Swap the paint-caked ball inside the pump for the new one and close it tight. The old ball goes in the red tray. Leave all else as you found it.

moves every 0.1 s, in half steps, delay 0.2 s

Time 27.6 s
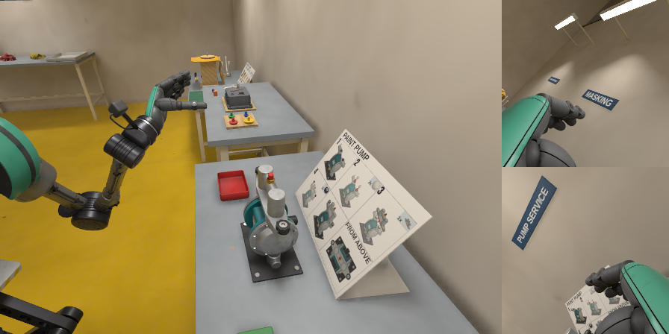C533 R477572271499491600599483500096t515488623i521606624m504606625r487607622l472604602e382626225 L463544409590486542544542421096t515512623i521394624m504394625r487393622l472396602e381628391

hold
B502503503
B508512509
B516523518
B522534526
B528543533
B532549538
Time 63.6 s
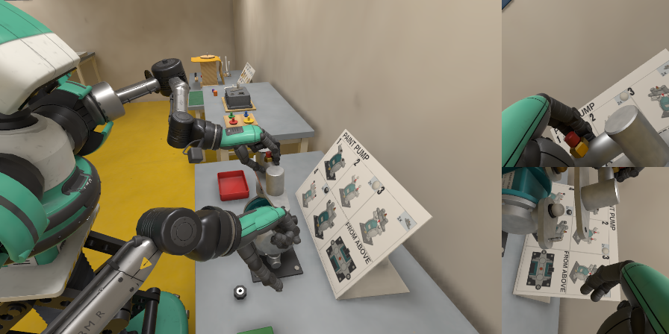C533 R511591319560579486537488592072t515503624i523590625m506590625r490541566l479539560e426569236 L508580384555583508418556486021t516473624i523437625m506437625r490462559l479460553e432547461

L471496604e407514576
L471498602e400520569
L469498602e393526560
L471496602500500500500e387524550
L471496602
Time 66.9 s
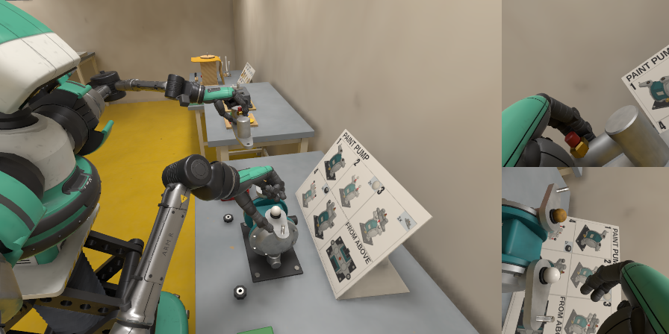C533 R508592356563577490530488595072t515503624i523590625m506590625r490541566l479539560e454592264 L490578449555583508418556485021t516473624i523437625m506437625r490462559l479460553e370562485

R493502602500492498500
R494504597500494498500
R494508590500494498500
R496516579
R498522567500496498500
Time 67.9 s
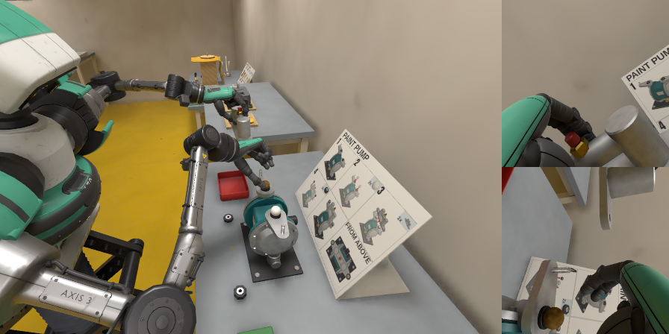C533 R506598394565576493523489597072t515503624i523590625m506590625r490541566l479539560e465596296 L490578449555583508418556485021t516473624i523437625m506437625r490462559l479460553e370562485

hold
hold
hold
R498498498
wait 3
R498510498t500506500i500494500m500494500
R498520498t500512500i500488500m500489500
R498526500t500513500i500488500m500488500
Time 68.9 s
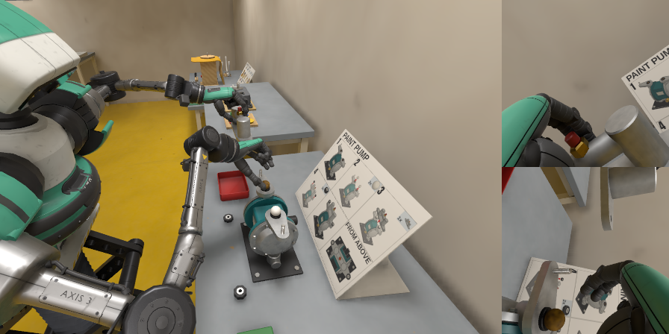C533 R506599394565576494523488597070t515504624i523589625m506589625r490541566l479539560e464596296 L490578449555583508418556485021t516473624i523437625m506437625r490462559l479460553e370562485

R498526500502498500500t500512500i500488500m500488500
R498526500t500510500i500488500m500488500
R498522500500500500500t500509500i500488500m500488500
R500512500t500509500i500488500m500488500
Rt500510500i500495500m500493500
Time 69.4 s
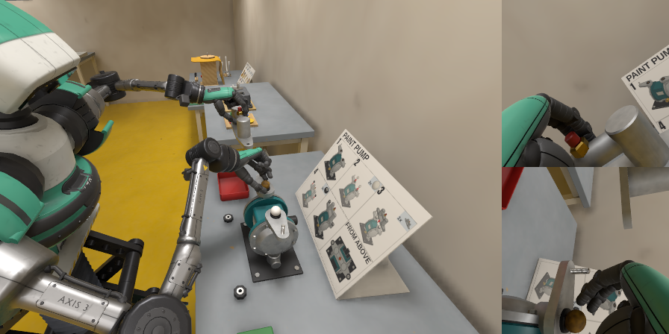C533 R506606394565576494522488597033t515521624i523569625m506570625r490541566l479539560e462599294 L490578449555583508418556485021t516473624i523437625m506437625r490462559l479460553e370562485

Rt500510500i500499500m500495500
R498500498t500499500i500498500m500500499
Rt501501499i500495499m500498499r500500499l500500499e503494494
Rt501506497i499492498m500495498r500500497l501500497
Rt501510497m500494498
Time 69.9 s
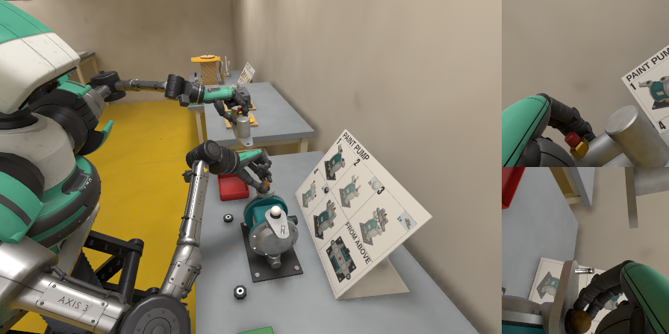C533 R506606394565576494522488597021t515528624i524565626m506564625r490541565l479539560e462599294 L490578449555583508418556485021t516473624i523437625m506437625r490462559l479460553e370562485

R498498498t501510497i499492498r500500497
R498488498t501511497i499491498m500493498r500500497l501500497
R498474498
R496454501500498500500t501509498i499493498m500495498r499500497
R484442509t501507499i499495499m500497499r499500497l500500498
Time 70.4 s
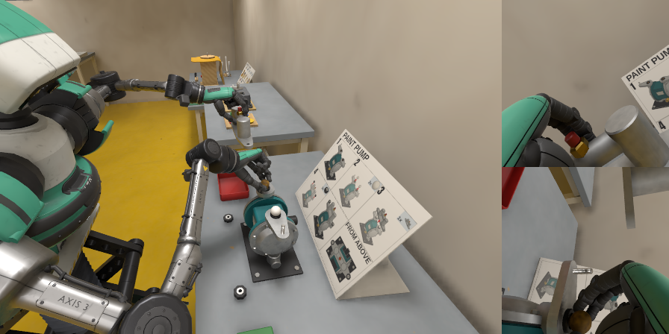C533 R506604394565576494523488597018t515529624i524562626m506561625r491540561l480539555e463598294 L490578449555583508418556485021t516473624i523437625m506437625r490462559l479460553e370562485

R455458526500492500500l500500498
R425484545500486502500r500501498l500500498
R411500555500482502500t500509498r500501498l500501498
R408510556500482502500
R417522562500482502500
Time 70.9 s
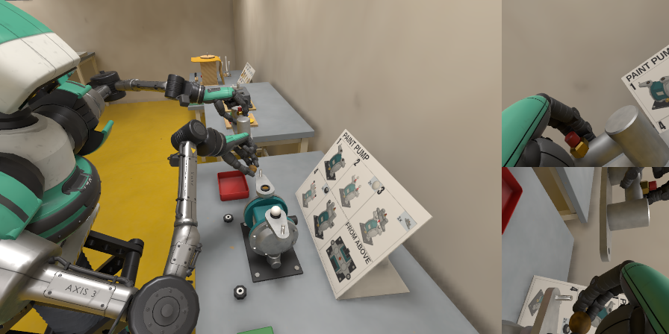C533 R493596402564577500514488598018t515529624i523562626m506561625r490541557l479539552e465596302 L490578449555583508418556485021t516473624i523437625m506437625r490462559l479460553e370562485

R432536569499480504500t501508498r500502499l500501499
R456552575501480504500
R478564577502480502500
R492572578502480502500t501511497i499494498m500496498l500501500
R498574577502480502500t501512497i499493498m500495498
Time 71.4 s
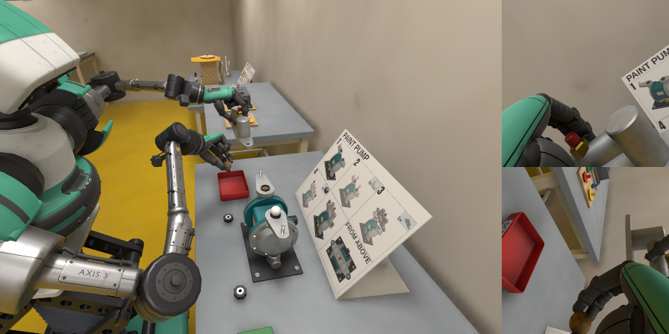C533 R477607421561578511497489599018t515529624i523562626m506561625r490543556l478541551e462600313 L489578449555583508418556485021t516473624i523437625m506437625r490462559l479460553e370562485

R500574577502480502500e487506538
R500572575502482502500t501512496
R503570570502484502500e494490542
R507566562502488502500e505472540
R512558555502492500500e509460540
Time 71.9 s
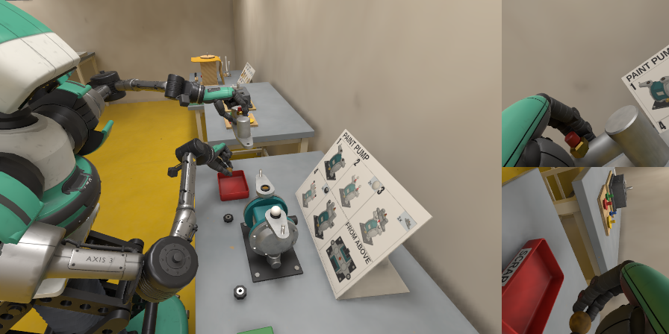C533 R476627441557580520481489598018t515529624i524562626m506561625r490543556l478542551e458601325 L489578449555583508418556485021t516473624i523437625m506437625r490462559l479460553e370562485

R514552545502494500500e505464540
R514540533e496480532
R510528522e492496523
R506512511e494500511
R502504502t501509498i499494498
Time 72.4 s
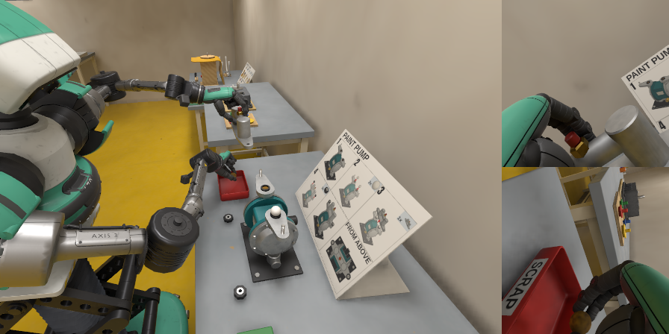C533 R479639453556580523477489597018t515529624i524562626m506561625r490543556l478542551e458594335 L490578449555583508418556485021t516473624i523437625m506437625r490462559l479460553e370562485

Rt501507499i499495498m500496499
hold
R500500498t501508498m500497499
R500512500i500496499
R500526502
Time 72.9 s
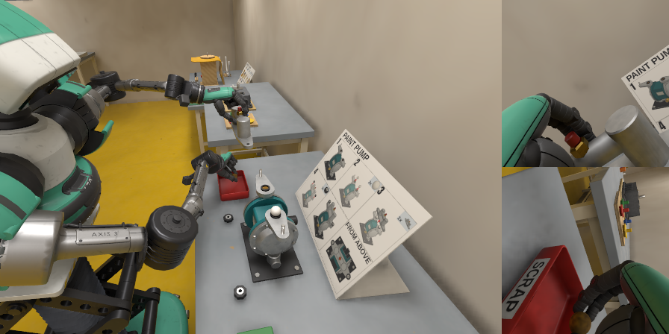C533 R479640453555580523476488596018t515528624i523562625m506561625r490543556l478542551e458595335 L490578449555583508418556485021t516473624i523437625m506437625r490462559l479460553e370562485

R500540502
R500546500
R500538500
R498524500
R498510498
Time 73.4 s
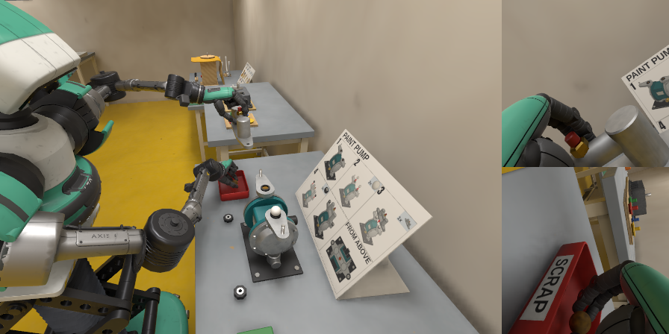C533 R479650454555580523477488596018t515529624i524562626m506561625r490543556l478542551e455598336 L490578449555583508418556485021t516473624i523437625m506437625r490462559l479460553e370562485

R500508498500500500500t501510498i499496499m500496499
R500508498t501512497i499495498m500496498
Rt501513497i499494499m499495498
Rt501510497i500496499m500497498
Rt500503499i500499500m500499500
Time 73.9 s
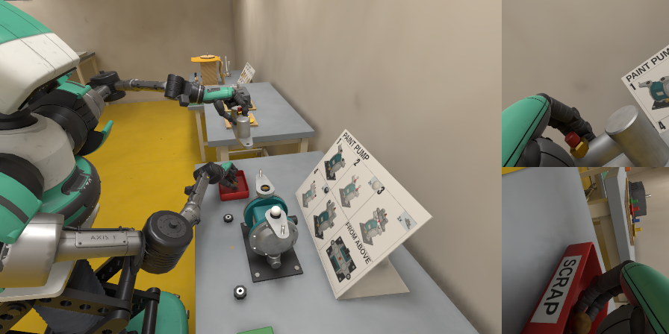C533 R479650454556579524476487596018t515528624i523561625m506560624r490543556l478542551e454599336 L489578449555583508418556485021t516473624i523437625m506437625r490462559l479460553e370562485

R502506498t500499500i500501500m501501500
R500504498t500499500i500501500m500502500
R500500498t500498500i500503500m500502500
R502490498t500498500i501504500m500503500
R500474500t500495500i501509500m500507500r500499501l500499501
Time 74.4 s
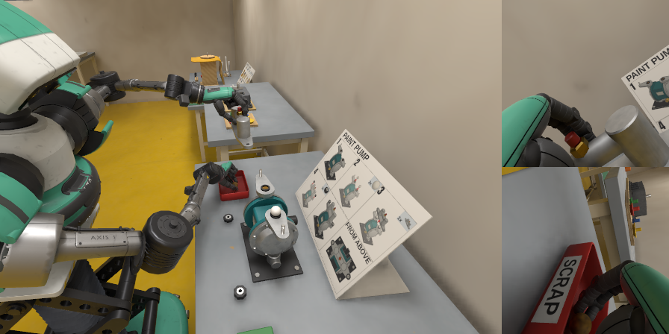C533 R479650454555580524476487596022t515525624i523562625m506562624r490543556l478542551e454599336 L489578449555583508418556485021t516473624i523437625m506437625r490462559l479460553e370562485

R500448500t500490500i501513500m500513500r500497503l500500503
R499428494t500485500i500516500m500517500r500498506l501498505
R494426468500504500500t500483500i500518500m500519500l501499503
R492434435500510500500t500486500i500515500m500516500r500500503l501498505e534488439
R488460400500514500500t500492500r500500502
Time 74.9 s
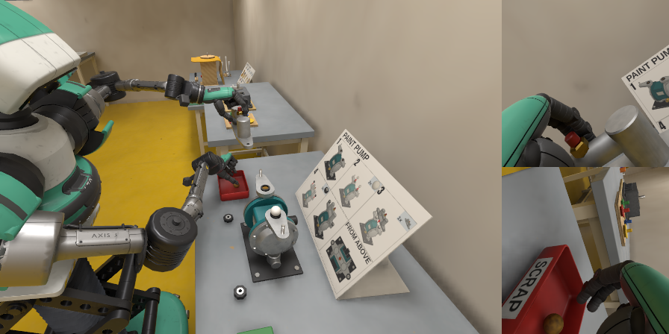C533 R479637451556580523477488597055t515511624i524581625m506580625r490540561l478540555e459595333 L489578449555583508418556485021t516473624i523437625m506437625r490462559l479460553e370562485

R486482375500518500500r500500502l500499504
R485498363498518500500r500500502
R485498363498520500500r500500502
R487498363498520500500r500500502e494508387
R491498364498520500500
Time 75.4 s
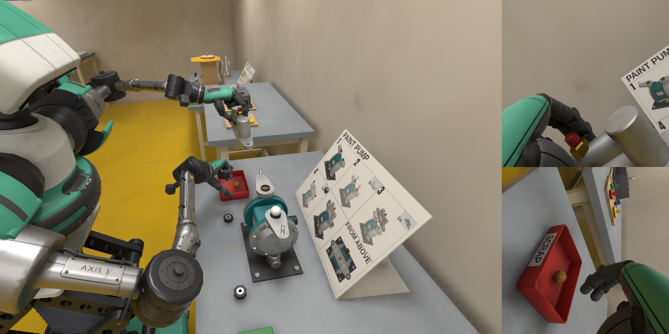C533 R476631420559579515491487599072t515503624i524590625m506590625r490540564l478539560e463599305 L490578449555583508418556485021t516473624i523437625m506437625r490462559l479460553e370562485

R495500363498520502500
R501500362498520502500
R507500363498520500500e461478381
R513500364498520500500e451466381
R519502363498520500500e440456383
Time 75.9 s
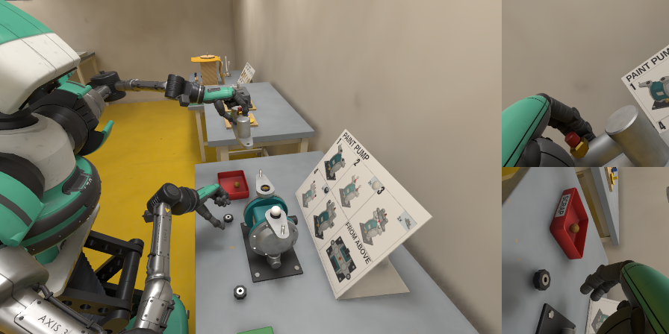C533 R476630384561579505508487599072t515503624i524590625m506590625r490540566l478539560e457597273 L490578449555583508418556485021t516473624i523437625m506437625r490462559l479460553e370562485

R527502363498522500500e433446388
R541504367500522500500
R552502371500520500500
R550502371500520502500
R542504370500520502500
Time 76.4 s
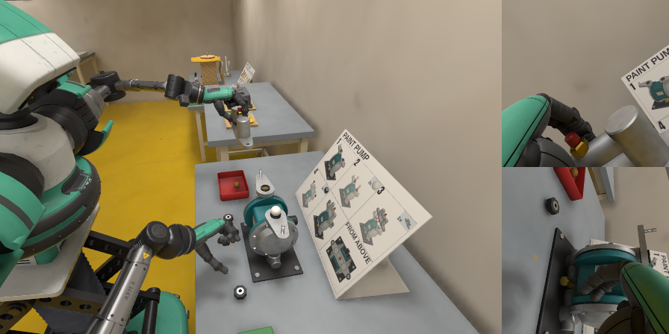C533 R485631349561579494526487596072t515503624i524590625m506590625r490540566l478539560e439583245 L490578449555583508418556485021t516473624i523437625m506437625r490462559l479460553e370562485

R540504371498520500500
R539504377498518500500
R536508395500516498500
R530516416500514500500
R518524446
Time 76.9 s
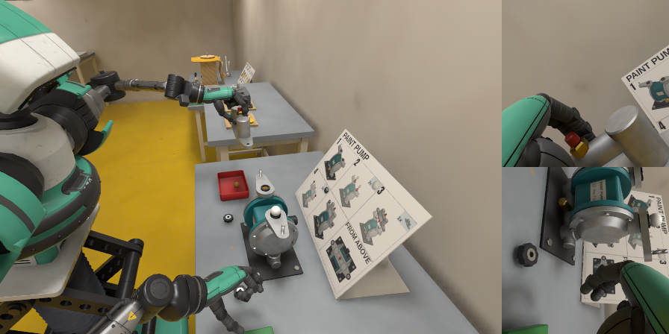C533 R496633317558580484541488590072t515503624i524590625m506590625r490540566l478539560e420566233 L489578449555583508418556485021t516473624i523437625m506437625r490462559l479460553e370562485

R509524473500504500500
R504516491
hold
hold
hold
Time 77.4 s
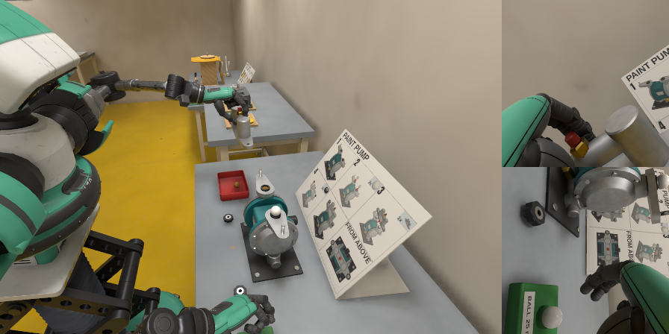C533 R499637310557580482545488588072t515503624i524590625m506590625r490540566l478539560e419565233 L490578449555583508418556485021t516473624i523437625m506437625r490462559l479460553e370562485

R495510503t500506500i500493500m500494500
R495522505t500512500i500488500m500489500
R495530503t500513500i500487500m500488500
R496532501498500500500t500512500i500488500m500488500
R496530501t500510500i500488500m500489500
R498522502t500509500i500488500m500489500
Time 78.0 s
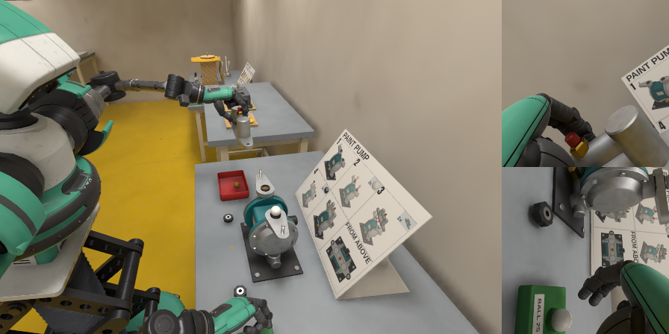C533 R498642311557580482545488588050t515514624i524578625m506579625r490540566l478539560e421568234 L490578449555583508418556485021t516473624i523437625m506437625r490462559l479460553e370562485

R500512500t500509500i500489500m500489500
Rt500510500i500495500m500489500
Rt500510500i500495500m500496500
Rt500504500i500501500m500501500
Rt500501499i499498499m500498499
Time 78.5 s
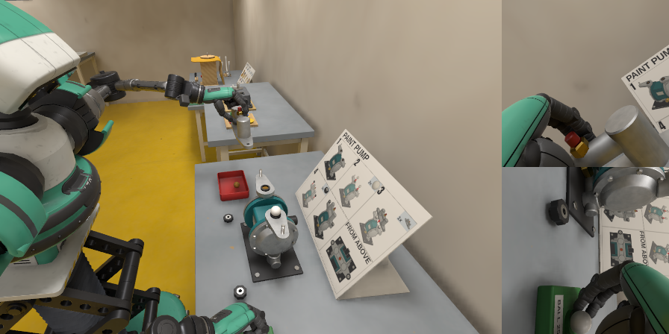C533 R498646311558580481545488589021t515528624i524565625m506564625r490540566l478539560e422569234 L490578449555583508418556485021t516473624i523437625m506437625r490462559l479460553e370562485

Rt501505498i499496499m500494498r500500499l501500498
Rt501508497i499493498m500492498r500500497
R498498500i499494499m500494498l501501497
R498486500t501509497m499494498r500500497
R500470500t501508498i499496499m499495498r500500497l501500497
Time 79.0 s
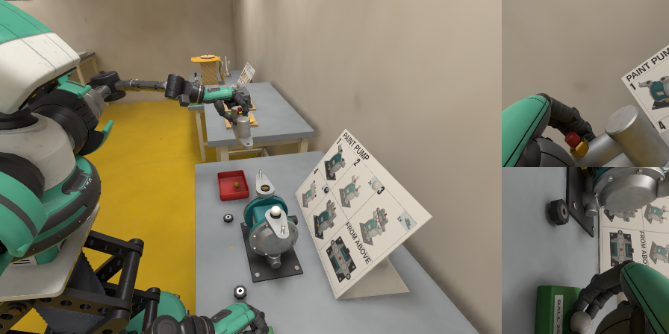C533 R498646311558580481545488589019t515530624i524563625m507563625r490540564l479539558e422569234 L490578449555583508418556485021t516473624i523437625m506437625r490462559l479460553e370562485

R500444502l500500498
R499422506r500500497l500500498
R499404526500496498500r500500497l500500498
R502394547500490498500
R508392565500488498500t500508498m500496499r500501498l500501498
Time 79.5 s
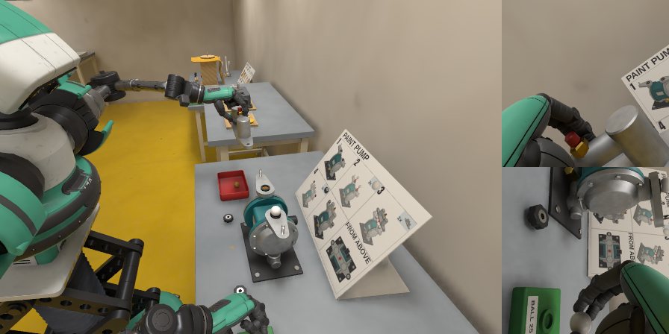C533 R498633312558579481545489589019t515529624i523563625m506563625r490540560l479540555e418564233 L490578449555583508418556485021t516473624i523437625m506437625r490462559l479460553e370562485

R513392576500486498500
R507398585498486498500
R500404589499486496500r499501499l500501499e577522533
R500422600501488496500e596528552
R502440608500490498500e609532571
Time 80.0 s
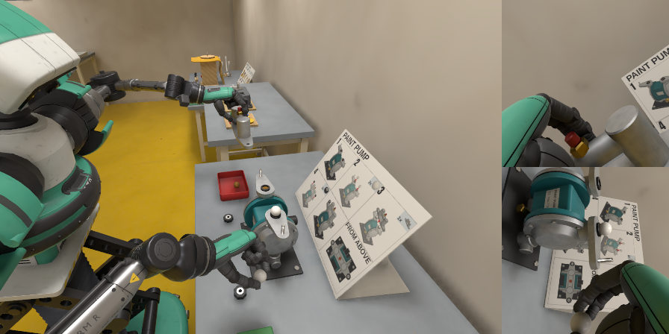C533 R500606331562578487534488593019t515529624i523563625m506563625r491541557l479541552e431568238 L490578449555583508418556485021t516473624i523437625m506437625r490462559l479460553e370562485

R507466617500492500500t500508498r500501499l500501499e613536592
R514480621500494498500e605528603
R516490623500496498500
R514494623500496498500t500510498i500495499m500495498
R514496621500496498500t500512497i500494498m500494497r500501500
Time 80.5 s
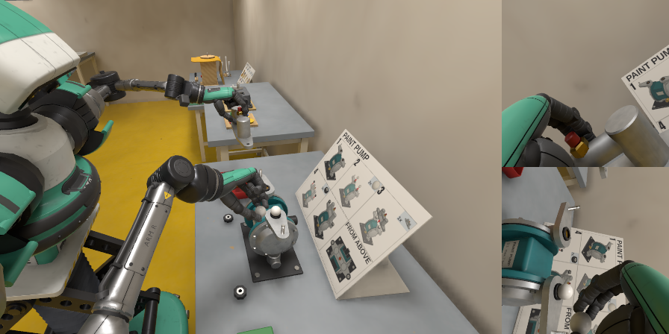C533 R502594360564577492526488596019t515529624i523563625m506563625r490542556l478542551e458576262 L490578449555583508418556485021t516473624i523437625m506437625r490462559l479460553e370562485

R515498615501496496500
R512512598501496496500t501513496i499493498m500493497
R510526577m500493498e518508566
R506534544502498498500
R505530517
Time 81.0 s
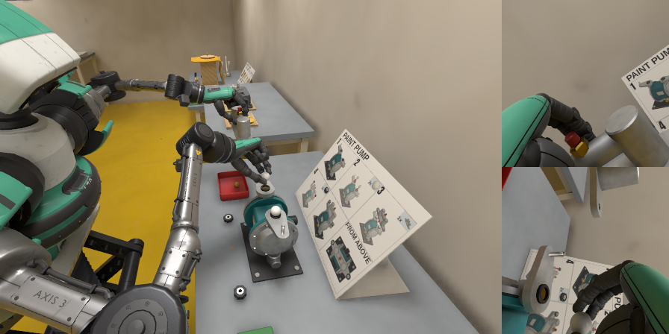C533 R505595390565576493523489597018t514530624i524562625m506563625r490543556l478542551e470579288 L490578449555583508418556485021t516473624i523437625m506437625r490462559l479460553e370562485

R502520500t501511498i499495499
Rt501509498i499496499m500495498
hold
hold
R498510502
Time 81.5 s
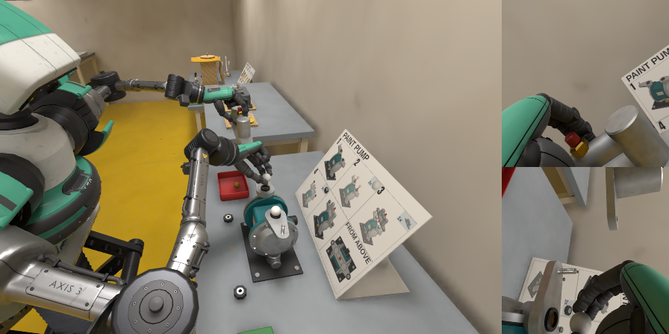C533 R506600394565576494523488597018t514529624i524562625m506563625r490543556l478542551e469581290 L490578449555583508418556485021t516473624i523437625m506437625r490462559l479460553e370562485

R495518503
R495522503
R498520502
R498518500
R498514498
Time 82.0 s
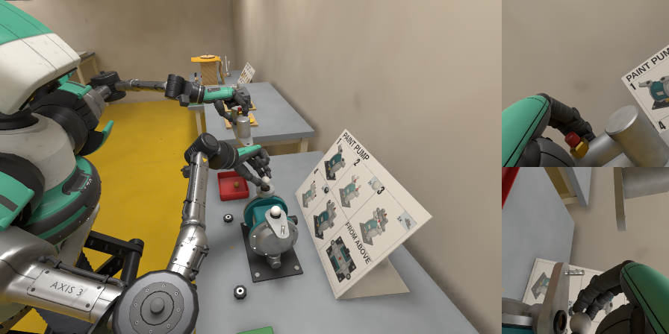C533 R505604394565576494523488597018t514529624i524562625m506563625r490543556l478542551e469583290 L490578449555583508418556485021t516473624i523437625m506437625r490462559l479460553e370562485

hold
hold
Rt501508498i499497499m500496498
R500500500t500503500i500499500m500498500
R500498500t500499500i500501500m500501500
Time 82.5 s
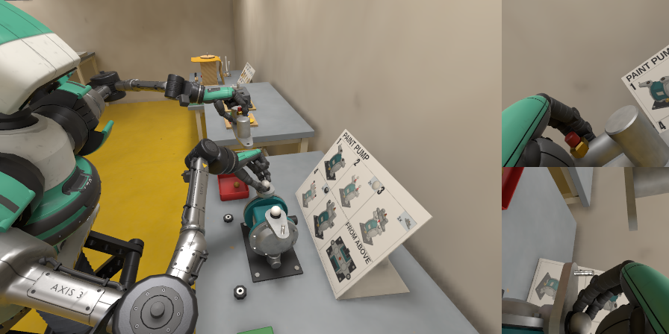C533 R505606394565575495522487597018t514529624i524562625m506563625r490543556l478542551e469584289 L489578449555583508418556485021t516473624i523437625m506437625r490462559l479460553e370562485

R498496500t500499500i500501500
R498488500t500498500i500502500m500502500
R498476498t500498500i500503500m500503500
R499454496t500494500i500507500m500506500r500499501l500499501
R499438484502504502500t501490500i500511500m500511500r500500503l500500503
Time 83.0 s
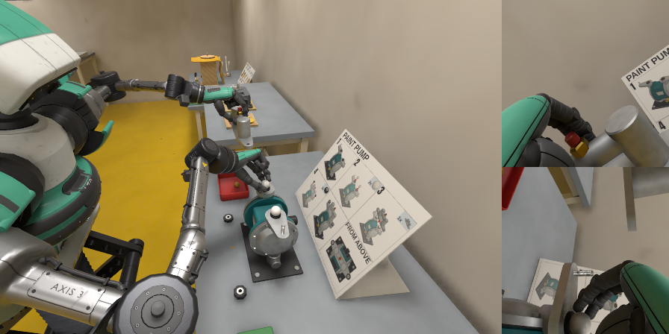C533 R505605394565576494523488597023t514527624i524564625m506565625r490543556l478542551e469583290 L490578449555583508418556485021t516473624i523437625m506437625r490462559l479460553e370562485

R500444447507512507500t501485500i500515500m500515500r500499504l500499504
R501464409510520510500t501483500i500517500m500517500r500499503l501498506e483486428
R503482383514526513500t500482500i500518500m500518500r500498506e468492407
R503490372516530513500l500499502e456496398
R502496370516532515500r500499505l500500502
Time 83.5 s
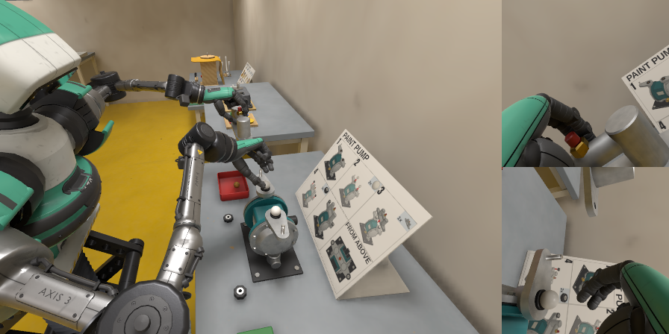C533 R505594381560579492533484593059t515510625i524583626m507583626r490542560l478540556e466579277 L490578449555583508418556485021t516473624i523437625m506437625r490462559l479460553e370562485

R502496370516532515500
R501498372514530515500
R502498376514530513500
R502496392512526512500l501499501
R500496411510522510500
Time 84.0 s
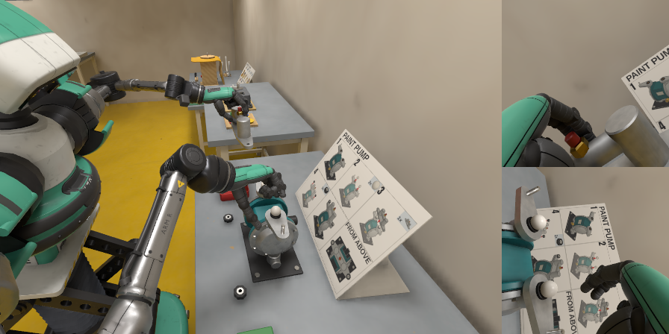C533 R506593348547588489559478578078t515500625i524593626m507593626r490540566l478540559e449576251 L490578449555583508418556485021t516473624i523437625m506437625r490462559l479460553e370562485

R501498437507514507500
R501500460503510505500
R500500480502506502500
hold
hold
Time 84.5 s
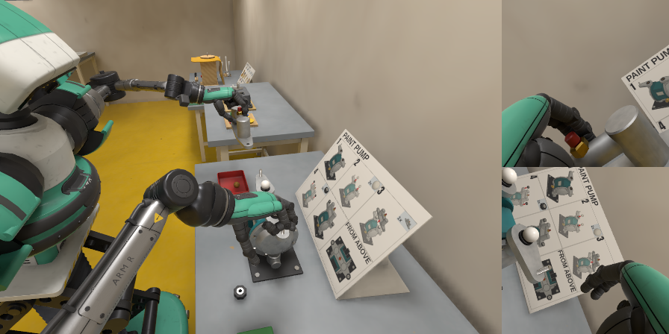C533 R507593330539591489571477567078t515500625i524593626m507593626r490540566l479539560e438571242 L489578449555583508418556485021t516473624i523437625m506437625r490462559l479460553e370562485

hold
R496508499504506503500 L503496486
R492518501507512505500 L507496471
R487530504510520510500 L513498450
R483540505512526512500 L518498434500502500500
